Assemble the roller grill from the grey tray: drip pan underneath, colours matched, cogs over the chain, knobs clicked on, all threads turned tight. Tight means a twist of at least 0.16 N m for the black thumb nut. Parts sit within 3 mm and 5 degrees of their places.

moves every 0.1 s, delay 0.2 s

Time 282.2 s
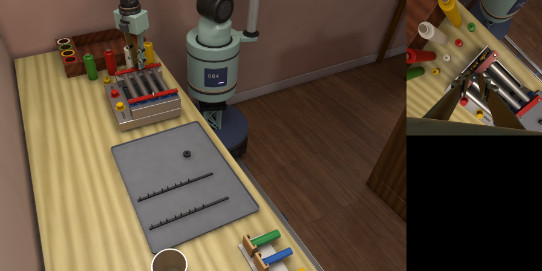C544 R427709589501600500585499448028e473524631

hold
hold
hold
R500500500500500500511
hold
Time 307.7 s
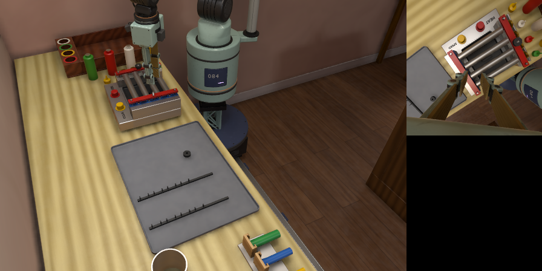C544 R452698544499600502525498597043e487525615

R524507456498481498500
R524508456498481499500
R524508455498480499500
R524508456498480498500
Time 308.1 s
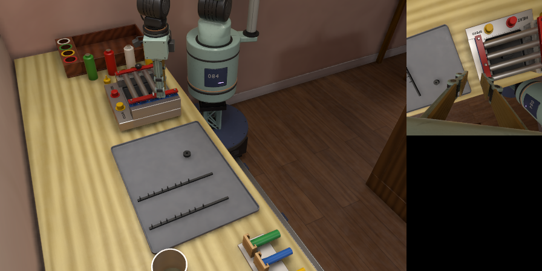C544 R462700526499600502497498600043e490530602

R524507456498480498500
R524508455498480499500
R524509456498480499500
R524510457498480499500
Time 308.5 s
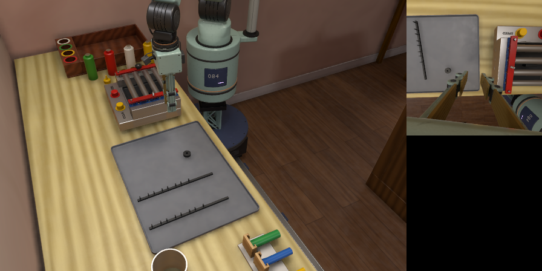C544 R471703507500600502468498595043e493536590

R523515458498480499500
R521522461498481499500
R517531468498481499500
R513537476498482499500
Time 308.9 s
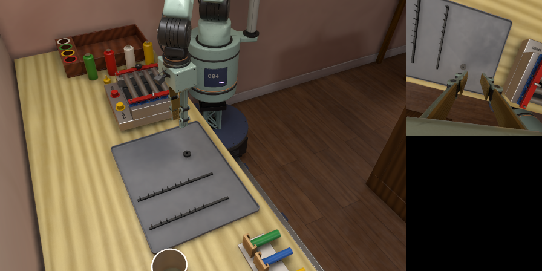C544 R481708489500600502442498582043e497544576

R508536485498487499500
R504532492498492500500
R501522497
R501515499
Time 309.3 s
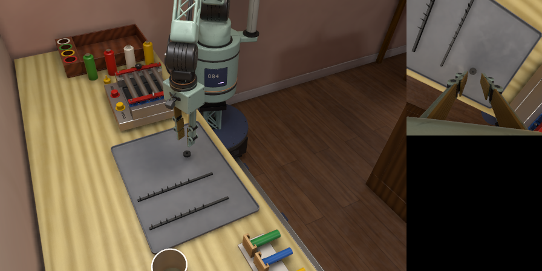C544 R486722480500600502426499567043e499554563

R500507501
hold
R499500500
hold
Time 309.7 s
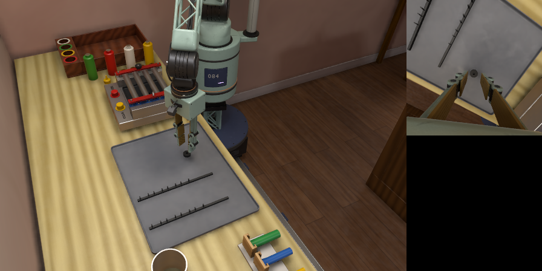C544 R486728480500600501425499566043e499557559

hold
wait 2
R501507500500499500500
R501514500
R501521499500499500500
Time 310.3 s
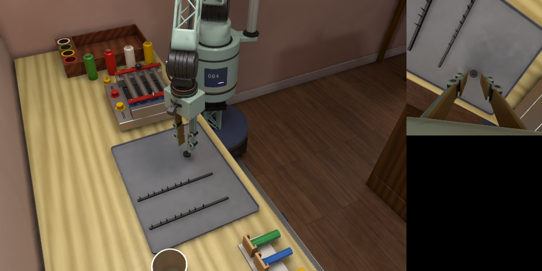C544 R486728480500600500425500566043e499557560

R500521499
R500518500
R500512500
R500505500
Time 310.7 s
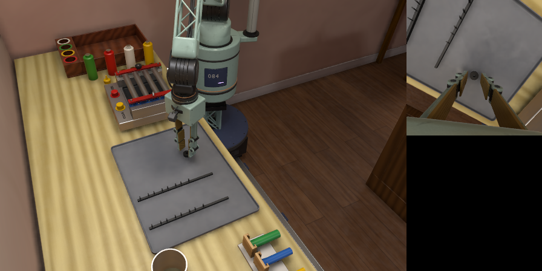C544 R486735480500600500424500565043e498561555

hold
hold
R500500500500500500474
hold
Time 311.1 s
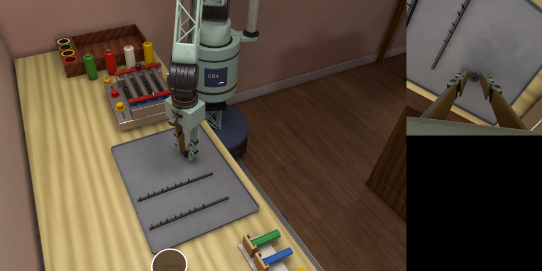C544 R486739480500600500424500565043e498563554

hold
hold
hold
hold
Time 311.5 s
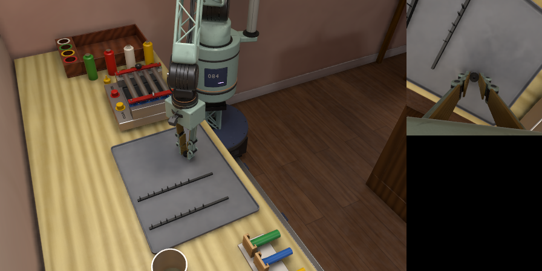C544 R486739480500600500424500565028e498563554

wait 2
R500493500
R500484501
R498472503
R496465505500497500500
R495464508501488499500
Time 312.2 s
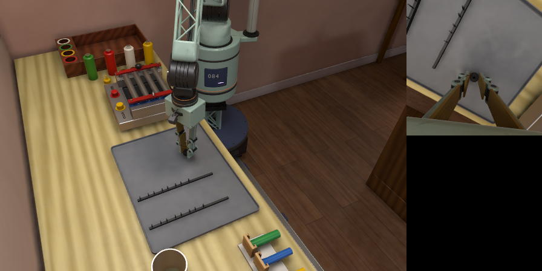C544 R486736480500600500424500565028e498561555

R493468511501478499500
R491474514501472500500
R490477516501469500500
R489480517501468501500
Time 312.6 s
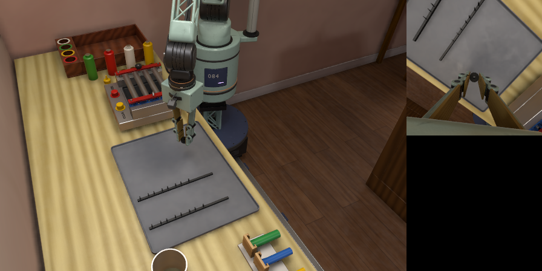C544 R484721483500600500414501551028e498552565

R488482519501468501500
R487485521501468500500
R486487522501467500500
R486488522501467500500
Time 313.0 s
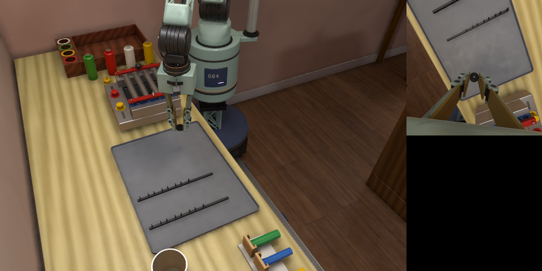C544 R480712490500600499400500506028e496545574

R485489523501468501500
R485489522501468501500
R486489523502468501500
R486489523502468501500
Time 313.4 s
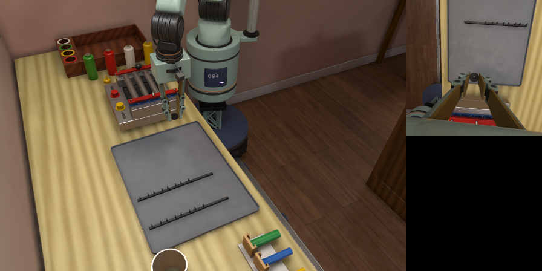C544 R474707500500600499409500459028e494540583

R486490523501468500500
R485489522501468500500
R485489523501467500500
R486489523501467501500
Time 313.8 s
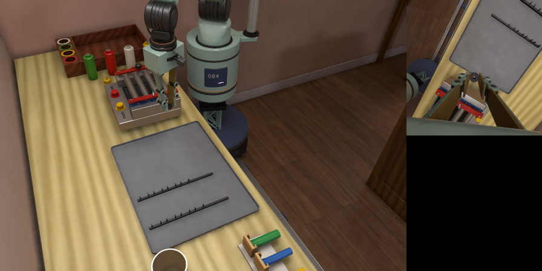C544 R468702510500600499439499421028e492535591

R485489523501468501500
R486490523501468501500
R485490523501468501500
R485492524501468501500
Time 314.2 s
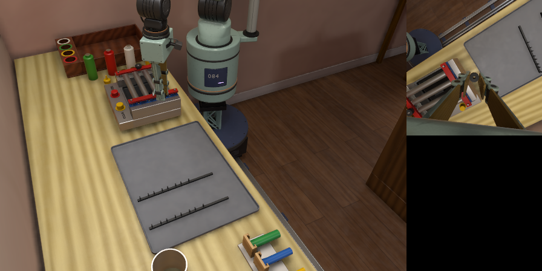C544 R461698520500600499483499402028e490531600

R484495523501468501500
R485501523501467500500
R486508522502469500500
R489516517501476501500
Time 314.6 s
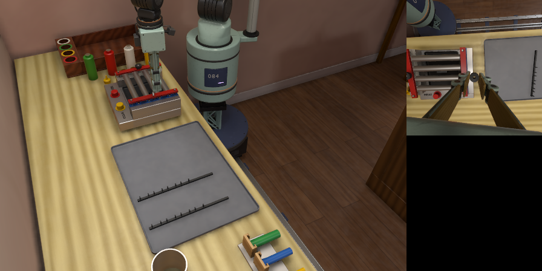C544 R455694530500600499530499405028e489527608

R493522512501484501500
R497519506
R499513502
R500506500500500501500
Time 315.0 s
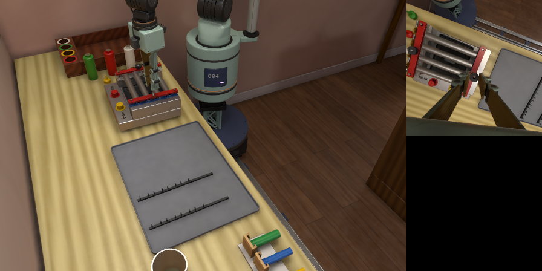C544 R450700537501600499562499422028e485528609

hold
hold
R500500500
hold
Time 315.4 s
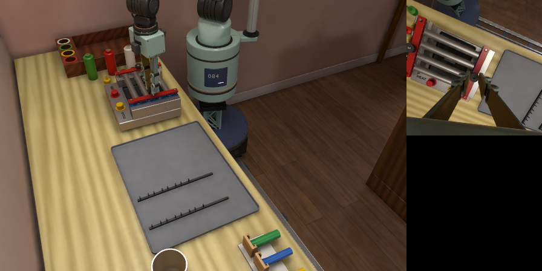C544 R450704538500600500564500423028e484529606

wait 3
R501501499500500499500
R501502499
R500504500
R500505500
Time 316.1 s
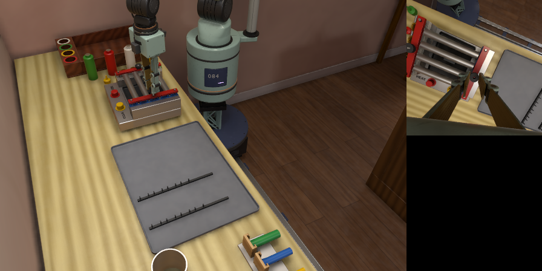C544 R450704538500600500564500423028e484529606

R500505500
R500504500
R500504501
R500505500
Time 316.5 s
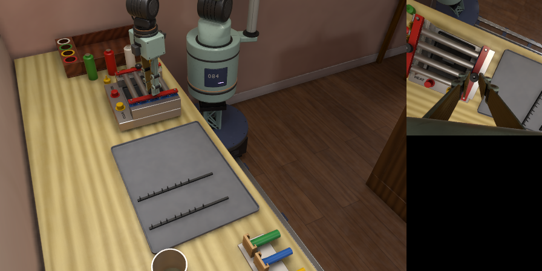C544 R450706538500600500564500423028e483530605

R500505500
R500504500
R500500500
hold
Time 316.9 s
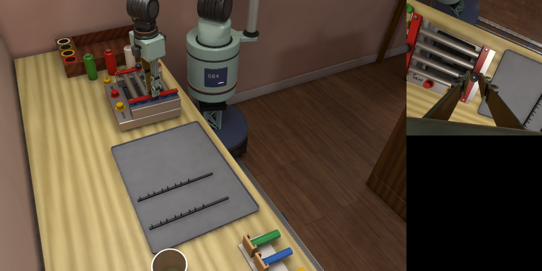C544 R450708538500600500564500423028e483531604

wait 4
R500500500500511500500
R500500500500524500500
R500500500500533500500
R500500500500537500500
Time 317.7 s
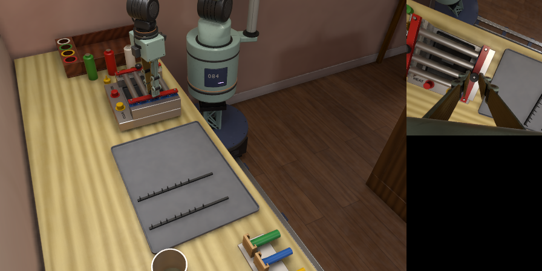C544 R450708538500600500559500419028e483531604

R500500500500539500500
R500500500500539500500
R500500500500539500500
R500500500501540500500
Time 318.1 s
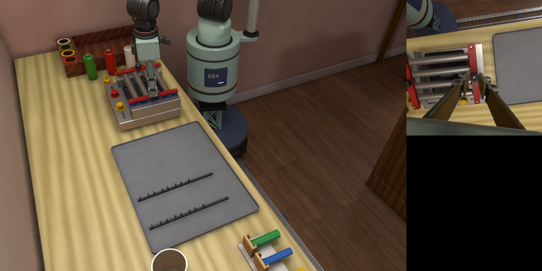C544 R450708538500600499510499400028e483531604

R500500500500540500500
R500500500500539500500
R500500500500539499500
R500500500500540499500
